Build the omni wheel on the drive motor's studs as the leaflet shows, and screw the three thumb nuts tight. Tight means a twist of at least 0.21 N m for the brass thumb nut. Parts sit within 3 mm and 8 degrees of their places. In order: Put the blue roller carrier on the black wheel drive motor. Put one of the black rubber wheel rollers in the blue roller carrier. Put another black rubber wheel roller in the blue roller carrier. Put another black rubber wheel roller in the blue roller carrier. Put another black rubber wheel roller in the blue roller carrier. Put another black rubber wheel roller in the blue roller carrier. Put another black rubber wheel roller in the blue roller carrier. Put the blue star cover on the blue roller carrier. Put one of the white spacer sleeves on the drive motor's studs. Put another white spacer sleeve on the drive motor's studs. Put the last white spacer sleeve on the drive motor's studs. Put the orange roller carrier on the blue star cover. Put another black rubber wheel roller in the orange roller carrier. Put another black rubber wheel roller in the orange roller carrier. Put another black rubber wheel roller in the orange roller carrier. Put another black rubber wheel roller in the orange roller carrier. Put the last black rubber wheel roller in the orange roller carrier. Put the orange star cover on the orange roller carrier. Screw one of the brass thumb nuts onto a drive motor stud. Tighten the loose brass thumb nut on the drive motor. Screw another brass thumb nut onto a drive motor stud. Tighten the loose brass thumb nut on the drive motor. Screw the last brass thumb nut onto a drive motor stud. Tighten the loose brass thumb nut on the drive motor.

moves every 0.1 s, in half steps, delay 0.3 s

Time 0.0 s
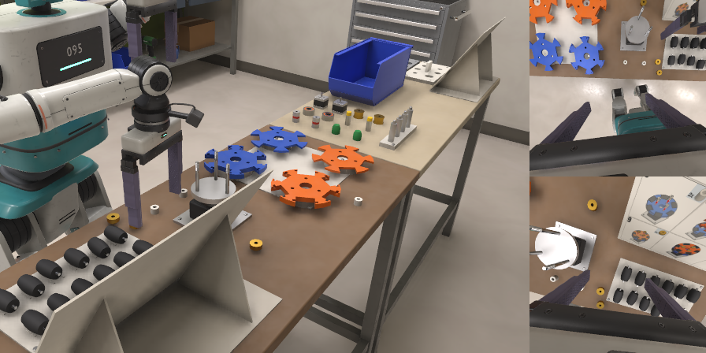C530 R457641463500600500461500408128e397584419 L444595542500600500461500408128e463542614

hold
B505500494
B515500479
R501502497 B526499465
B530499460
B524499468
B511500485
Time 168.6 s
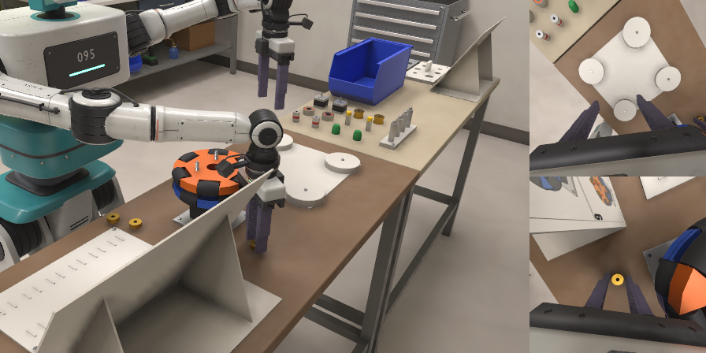C530 R508665469499600502458498591032e434592459 L514623570500600500545500411087e478571634

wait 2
R502488499
R502464499
R501426497
R499398498
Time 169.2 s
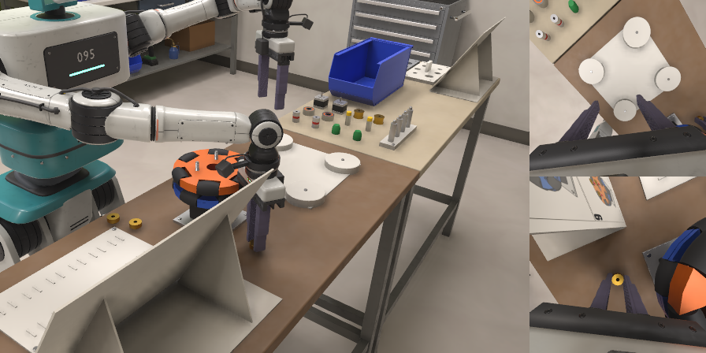C530 R508665469499600502458498591026e434592459 L514623570500600500545500411087e478571634

R498390501500498500500
R496394506501490502500
R488406518501458502500
R480424530500426500500
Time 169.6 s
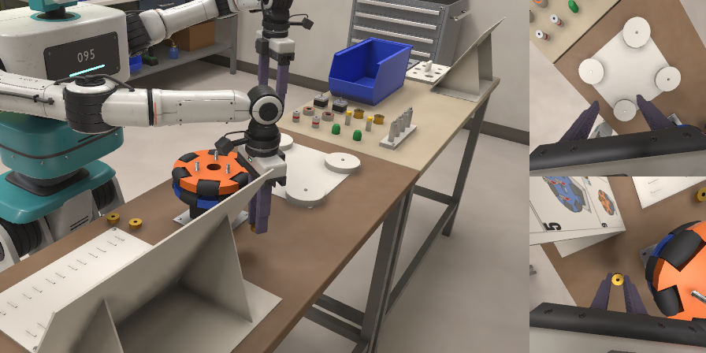C530 R508651469500600500457500590026e433585456 L514623570500600500545500411087e478571634

R474444535500410500500
R472462536500406500500
R471476539501404502500
R474484540501402502500
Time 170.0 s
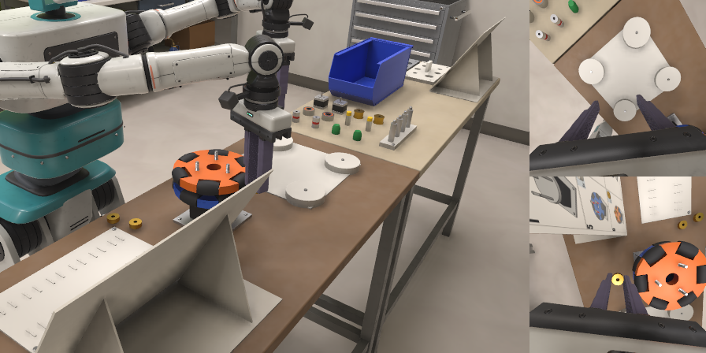C530 R505630473500600500431500573026e432574457 L514623570500600500545500411087e478571634

R474488540500402500500
R471490539500404500500
R471494539501404502500
R474496540501402502500
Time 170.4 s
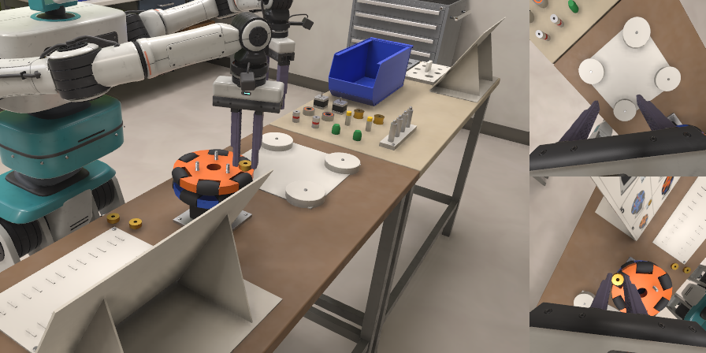C530 R499623481500600500400500506026e431571454 L514623570500600500545500411087e478571634

R474500540500402500500
R473500538500402500500
R473500538501402502500
R474500540501404502500
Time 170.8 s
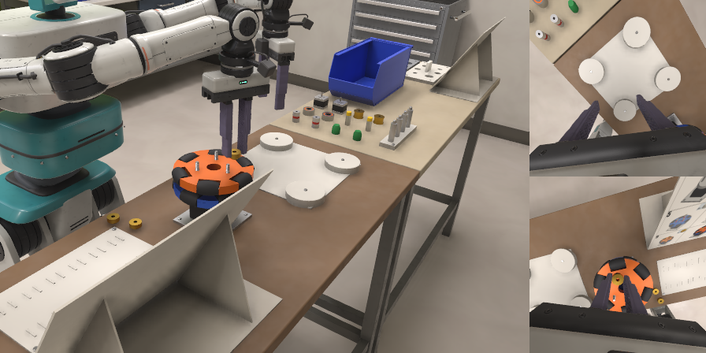C530 R493622490500600500423500436026e430570452 L514623570500600500545500411087e478571634

R473500538500406500500
R476502535500414500500
R484512522500440500500
R490520513500466500500
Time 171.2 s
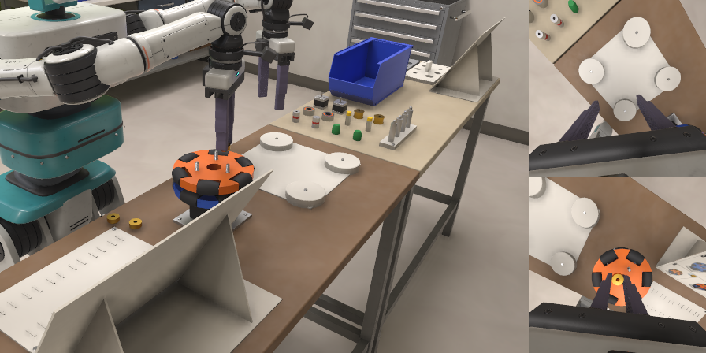C530 R487622499500600500488500401026e430571452 L514623570500600500545500411087e478571634

R495516504501486502500
hold
R500500500500500500500
hold
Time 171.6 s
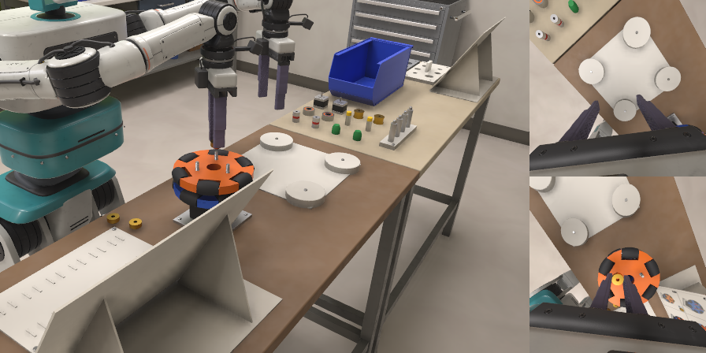C530 R483624504500600500536500407026e431573453 L514623570500600500545500411087e478571634

hold
hold
R501502502
R501506502
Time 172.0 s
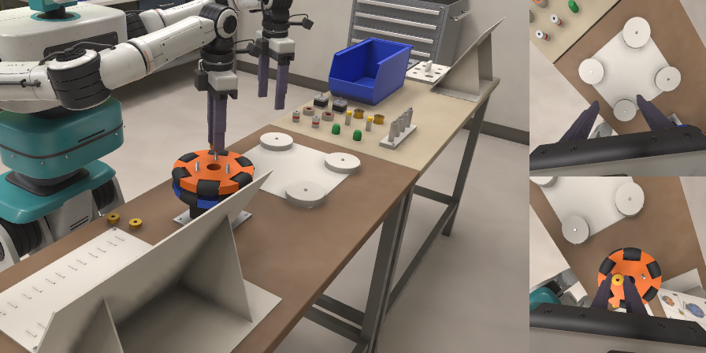C530 R483625504500600500537500407026e431573453 L514623570500600500545500411087e478571634

R500510500
R500514500
R500516500
R500516500
R500512500
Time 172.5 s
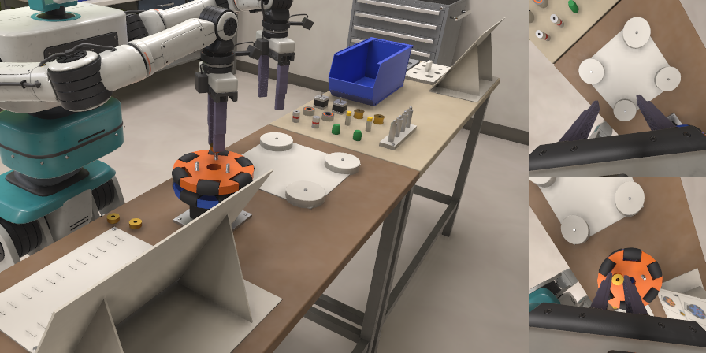C530 R483627504500600500537500407026e431574453 L514623570500600500545500411087e478571634

R500506500
hold
hold
R500502500500546500500
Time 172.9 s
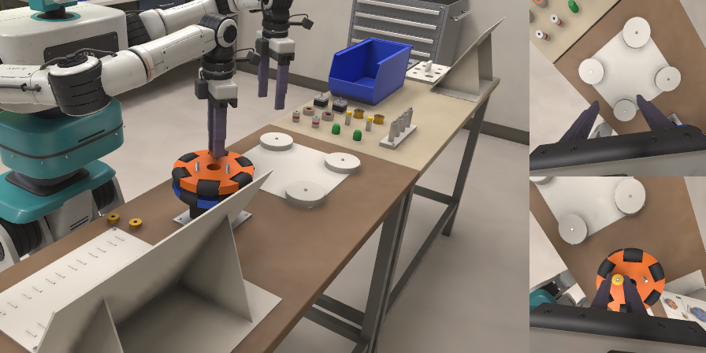C530 R483630504500600500537500407026e431576452 L514623570500600500545500411087e478571634

R500502500500590500500
R500502500500604500500
R500502500500606500500
R500502500500606500500
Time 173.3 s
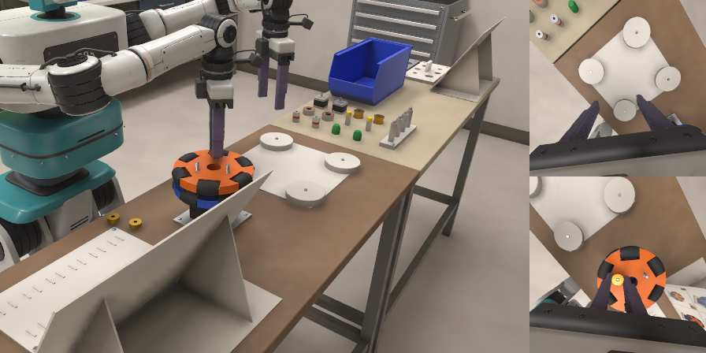C530 R483630504500600500513500401026e431576452 L514623570500600500545500411087e478571634

R500502500501604502500
R500502500501604502500
R500502500500606500500
R500502500500606500500
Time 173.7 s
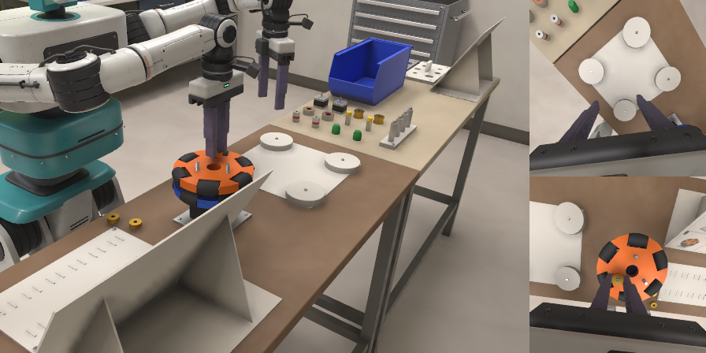C530 R483630504500600500437500422026e431575452 L514623570500600500545500411087e478571634

R500502500498606501500
R500502500498606501500
R500502500500606500500
R500502500500606500500
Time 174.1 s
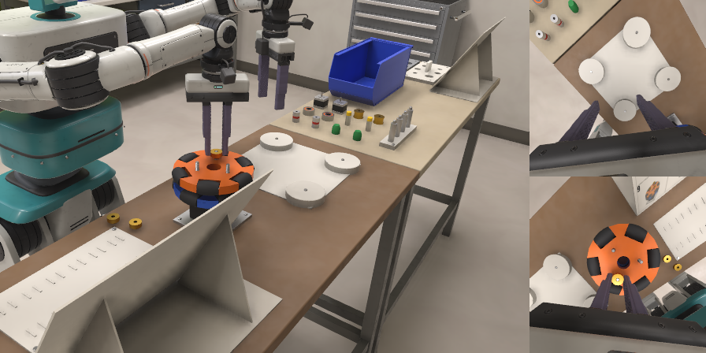C530 R483630504500600501400500492026e430573452 L514623570500600500545500411087e478571634

R500502500501604502500
R500502500501604502500e496484500
R500502500500606500500
R500502500500606500500
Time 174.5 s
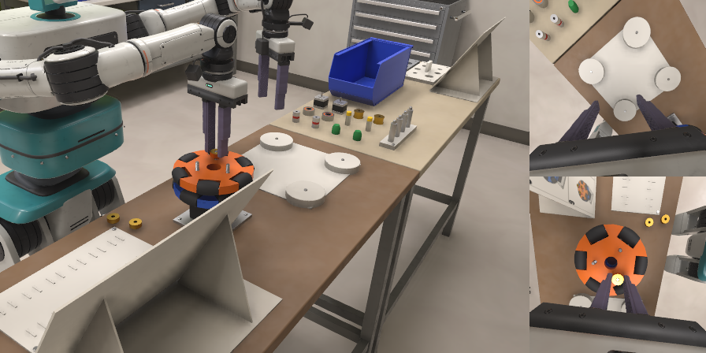C530 R483630504500600500426500567026e430571452 L514623570500600500545500411087e478571634

R500502500501606502500
R500502500501606502500
R500502500500606500500
R500502500500604500500
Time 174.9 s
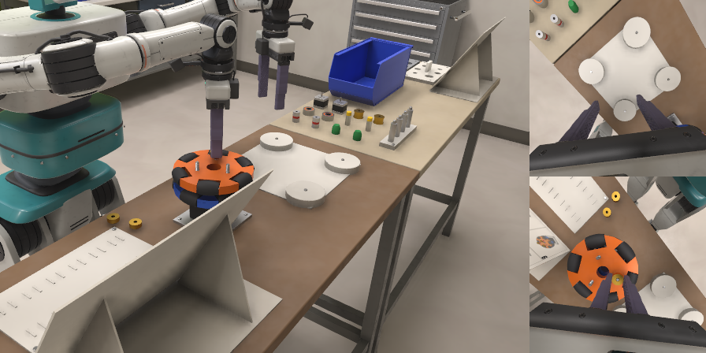C530 R483630504500600500498500600026e429568452 L514623570500600500545500411087e478571634

R500502500498604501500
R500502500498606501500
R500502500501606502500
R500502500501606502500
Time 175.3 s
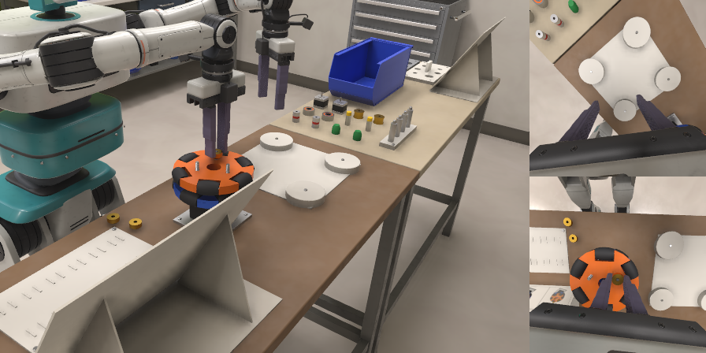C530 R483630504500600501571500570026e429566452 L514623570500600500545500411087e478571634

R500502500498598501500
R500502500498560501500
R500502500501520502500
hold
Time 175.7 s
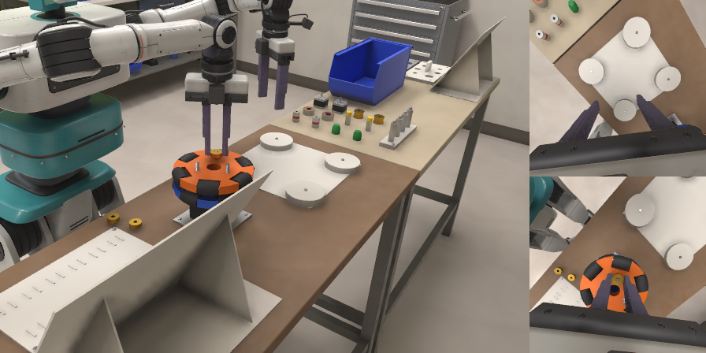C530 R483630504500600501600500496026e428563453 L514623570500600500545500411087e478571634

hold
R500502500500500500510
R500502500500500500508
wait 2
R500500500500474500500
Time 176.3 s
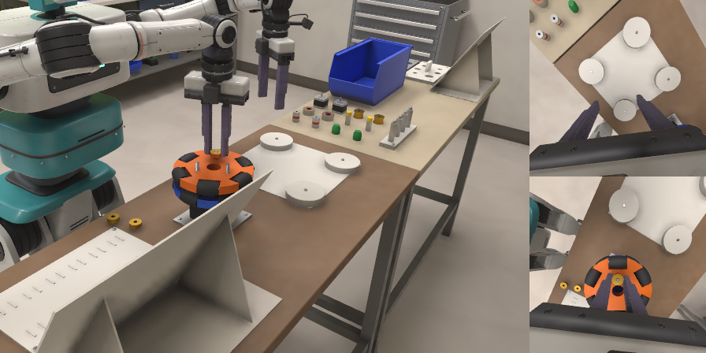C530 R483630504500600500598500479026e428561453 L514623570500600500545500411087e478571634

R500500500500432500500
R500500500500406500500
R500500500500398500500
R500500500500396500500
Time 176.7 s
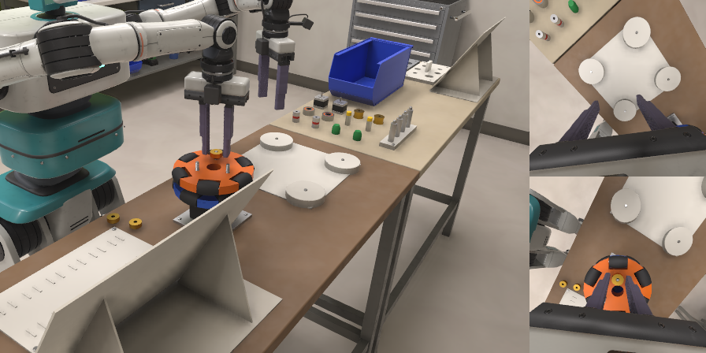C530 R483630504500600500599500487036e428562453 L514623570500600500545500411087e478571634

R500500500500396500500
R501500502502396499500
R501500502502396499500
R500500500500396500500
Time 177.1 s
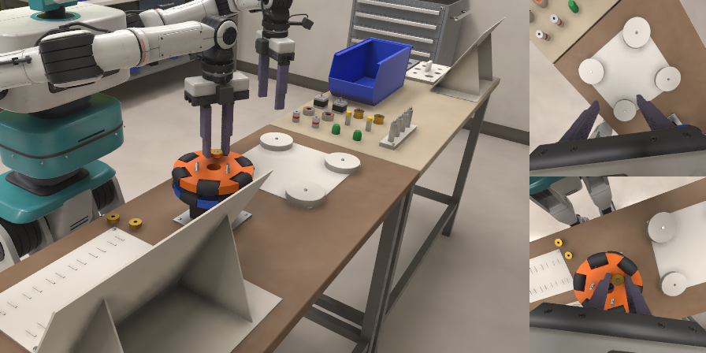C530 R483630504499600500581500559034e429565453 L514623570500600500545500411087e478571634

R500500500499396498500
R500502500500396500500
R500502500500396500500
R500500500502396499500
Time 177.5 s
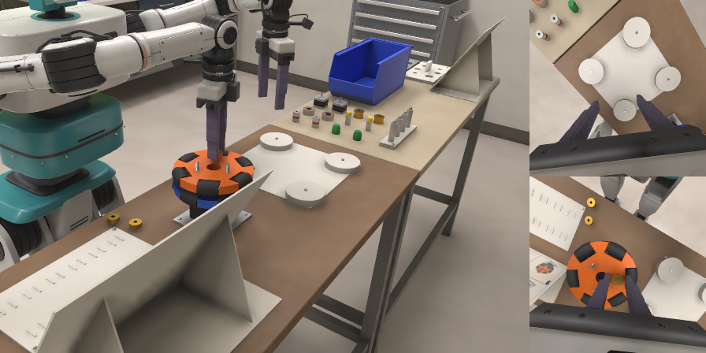C530 R483630505499600500514500599034e429568452 L514623570500600500545500411087e478571634

R500500500502396499500
R500500500500396500500
R500502500500396500500
R500502500500396500500
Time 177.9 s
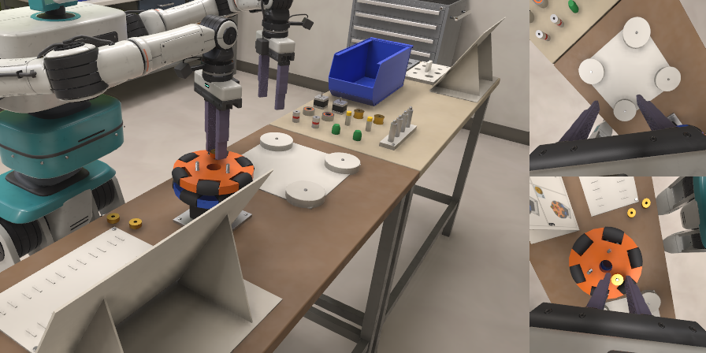C530 R483630505500600500438499578034e430571452 L514623570500600500545500411087e478571634

R500500500500396500500
R500500500500396500500
R500500500500396500500
R500500500500396500500
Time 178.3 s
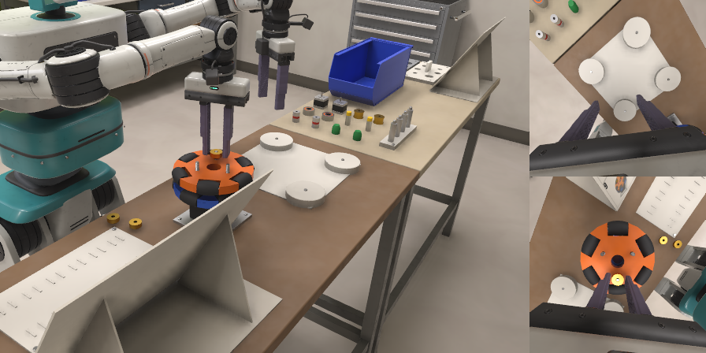C530 R483631504500600500400500510034e430573452 L514623570500600500545500411087e478571634

R500502500502396499500
R500502500500396500500
R500500500500396500500
R500500500500396500500
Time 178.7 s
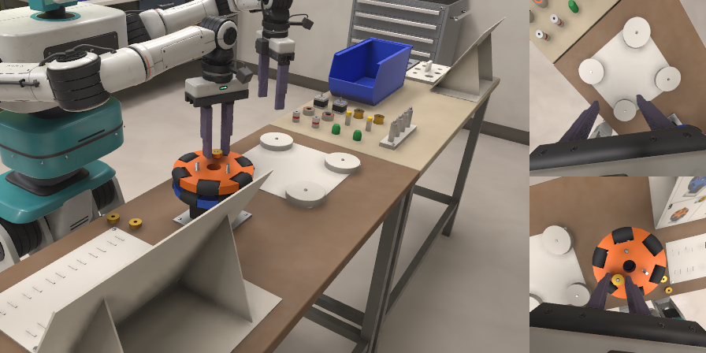C530 R483631504500600500424500435034e431574452 L514623570500600500545500411087e478571634

R500500500500396500500
R500500500500420500500
R500500500500462500500
hold
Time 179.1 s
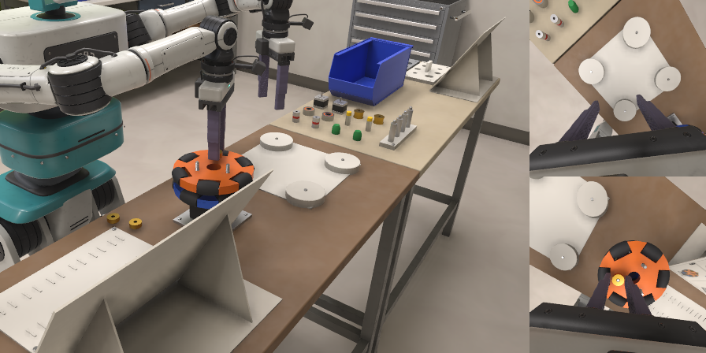C530 R483631504499600500494500400034e431576452 L514623570500600500545500411087e478571634

hold
R500500500500500500480
hold
hold
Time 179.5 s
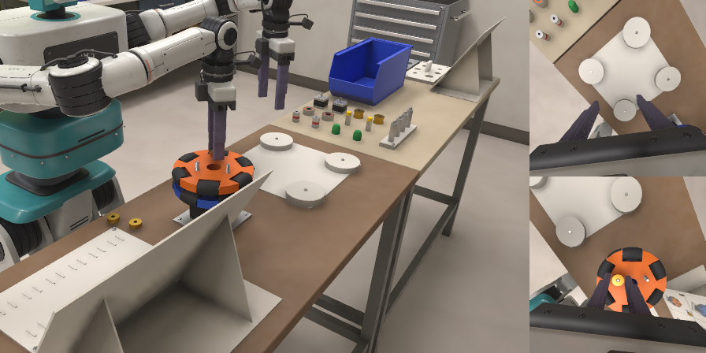C530 R483631504499600500531501405034e431576452 L514623570500600500545500411087e478571634

hold
hold
hold
R500500500500526500500
R500500500500568500500
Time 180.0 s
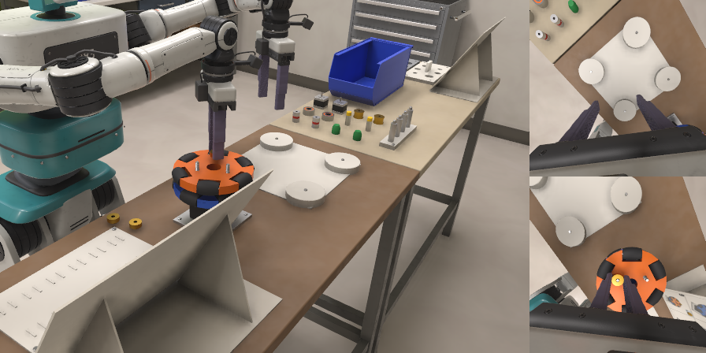C530 R483631504499600500531500405026e431576452 L514623570500600500545500411087e478571634

R500500500500596500500
R500500500500604500500
R500500500500606500500
R500500500498606501500
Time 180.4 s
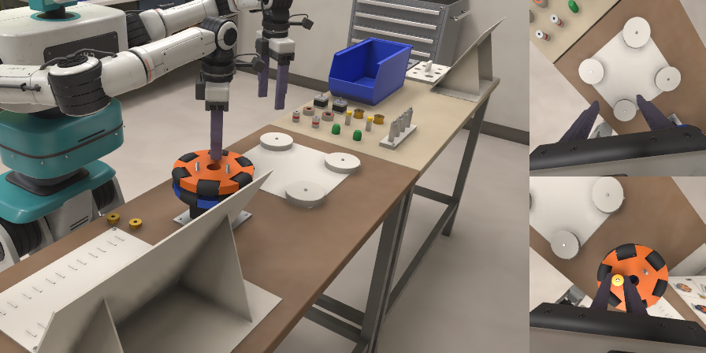C530 R483631504499600500497500400026e431576452 L514623570500600500545500411087e478571634

R500500500498606501500
R500500500500604500500
R500500500500604500500
R500500500498606501500
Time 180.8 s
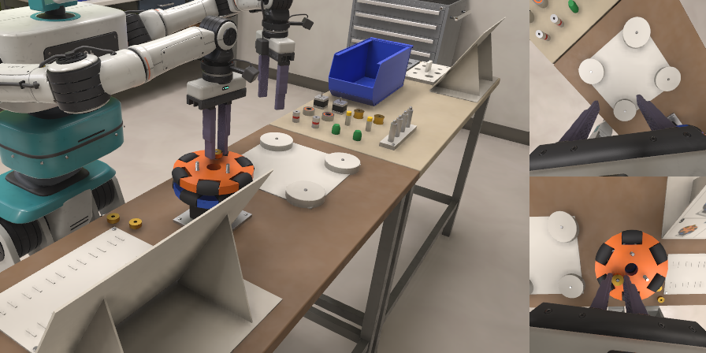C530 R483631504500600500425500434026e431575452 L514623570500600500545500411087e478571634

R500500500500606500500
R500500500501606502500
R500500500501606502500
R500500500500606500500
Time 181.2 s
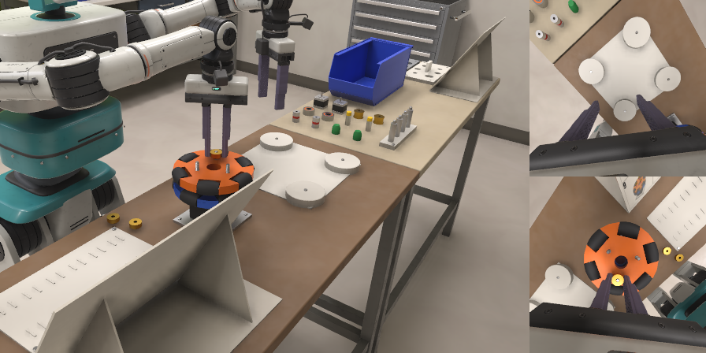C530 R483631504500600500400500509026e430573452 L514623570500600500545500411087e478571634

R500500500500606500500
R500500500501604502500
R500500500501604502500
R500500500500606500500
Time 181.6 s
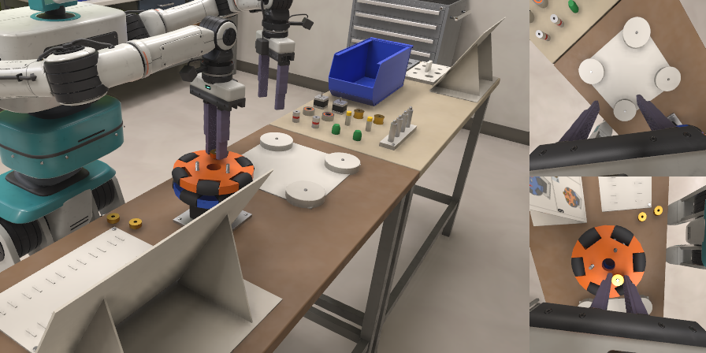C530 R483631504500600500438500579026e430572452 L514623570500600500545500411087e478571634

R500500500500606500500
R500500500501606502500
R500500500500606500500e498482505
R500500500500606500500
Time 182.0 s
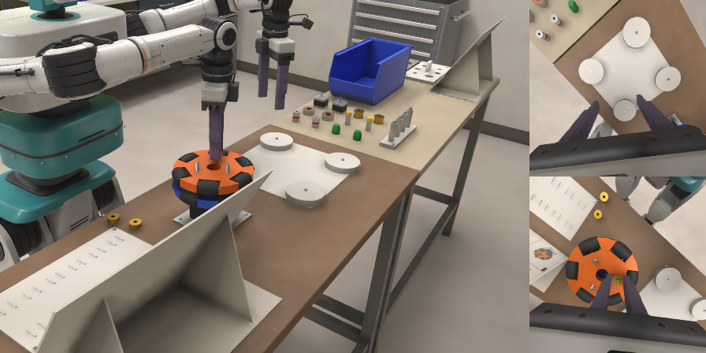C530 R483631504500600500515500599026e430570452 L514623570500600500545500411087e478571634

R500500500501606502500
R500500500499604503500
R500500500498604501500
R500500500498606501500
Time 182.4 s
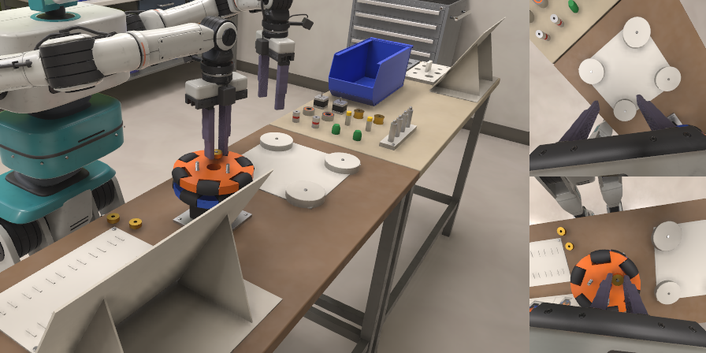C530 R483631504500600501582500557026e429566452 L514623570500600500545500411087e478571634

R500500500498582501500
R500500500500538500500
hold
hold
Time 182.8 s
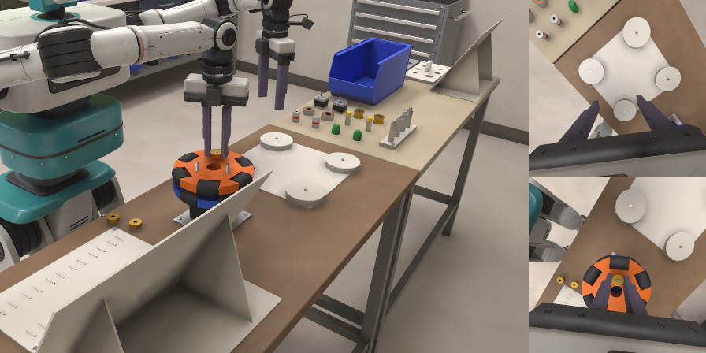C530 R483631504500600500598500482026e428563453 L514623570500600500545500411087e478571634

R500500500500500500510
R500500500500500500508
hold
hold
R500500500500492500500
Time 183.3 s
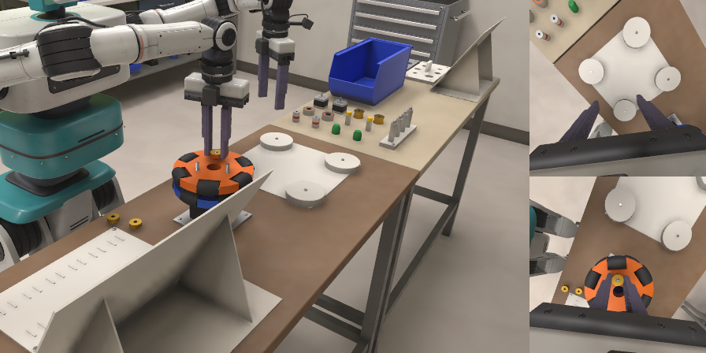C530 R483631504500600500596500473026e428562453 L514623570500600500545500411087e478571634

R500500500500454500500
R500500500500416500500
R500500500500400500500
R500502500500396500500
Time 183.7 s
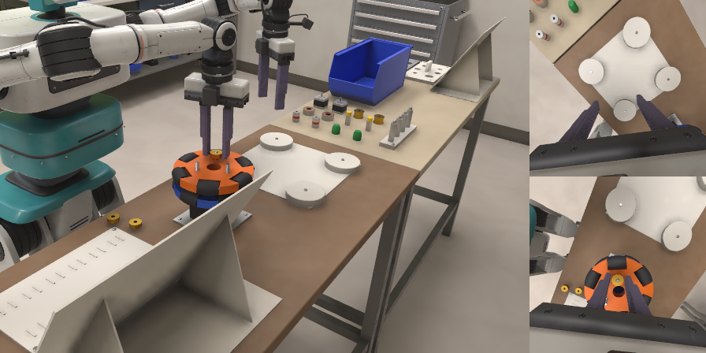C530 R483631504500600500597500475034e428563453 L514623570500600500545500411087e478571634

R500500500500396500500
R500500500500396500500
R500500500500396500500
R500500500500396500500
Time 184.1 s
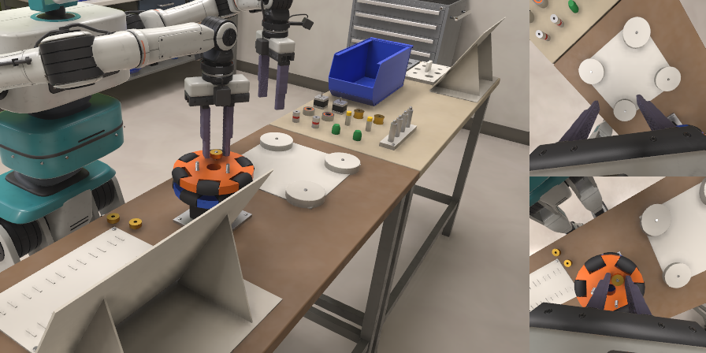C530 R483631504500600500589500545034e429566453 L514623570500600500545500411087e478571634

R501500502502396499500
R500502500502396499500
R500500500500396500500
R500500500500396500500
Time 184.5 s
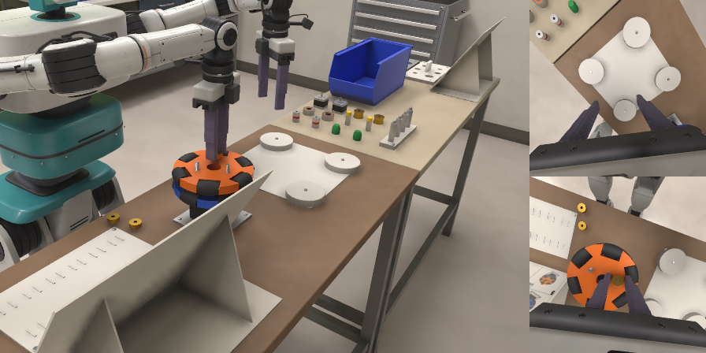C530 R483631504499600500529500596034e429569452 L514623570500600500545500411087e478571634

R500500500500396500500
R500500500502396499500
R500500500502396499500
R500500500500396500500
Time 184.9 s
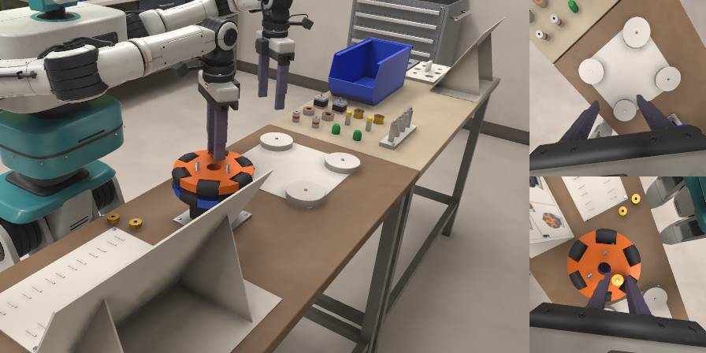C530 R483631505499600500451499587034e430571452 L514623570500600500545500411087e478571634

R500500500500396500500
R500500500500396500500
R500500500500396500500
R500500500502396499500
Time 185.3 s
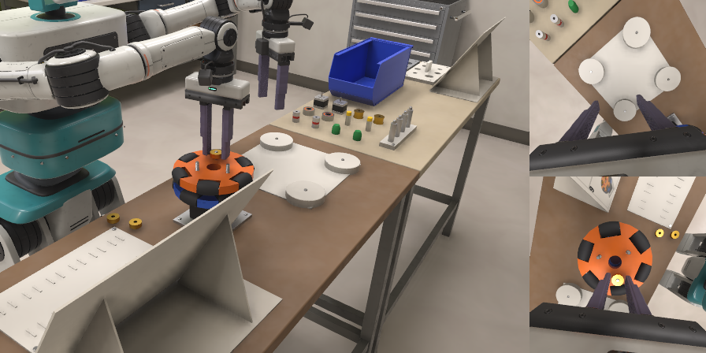C530 R483631504499600500403499525034e430573452 L514623570500600500545500411087e478571634

R500500500502396499500
R500500500500396500500
R500500500500396500500
R500500500500396500500
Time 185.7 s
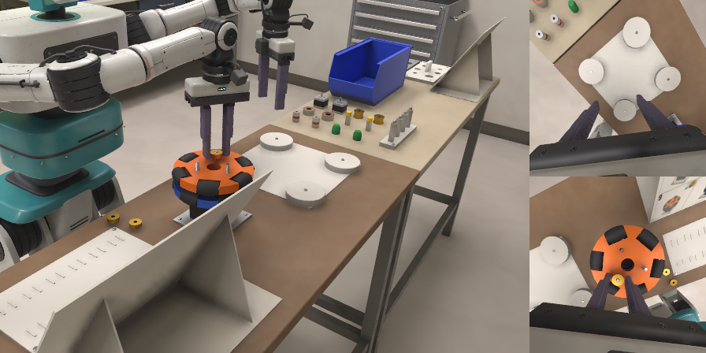C530 R483631504499600501415500448034e431575452 L514623570500600500545500411087e478571634

R500500500499396498500
R500500500499404498500
R500500500500440500500
hold
